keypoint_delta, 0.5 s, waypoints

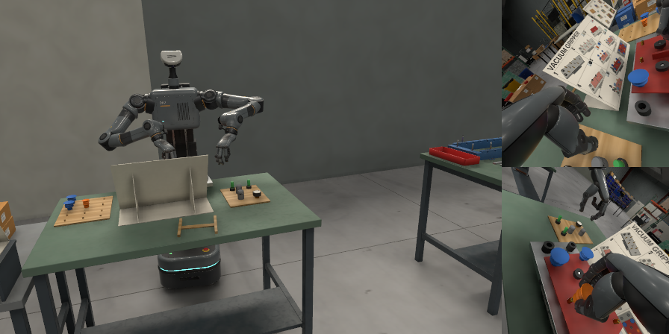R -451 540 1894, 0 100 0, 79 0 -62, 21, tips 17 27 123, 25 64 124, 6 65 125, -14 43 56. L -157 509 1810, 0 100 -1, 46 1 89, 38, tips 17 -20 124, 26 -74 125, 6 -74 125, -13 -41 66. Base. Camera 692, -1 29 96, 100 4 0

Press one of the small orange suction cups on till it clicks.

R501509501514500491491500509t501516496i499493498m500491497r500500500 L500500500497500496501500504t500500500i500500500m500500500r500500500 B500500500
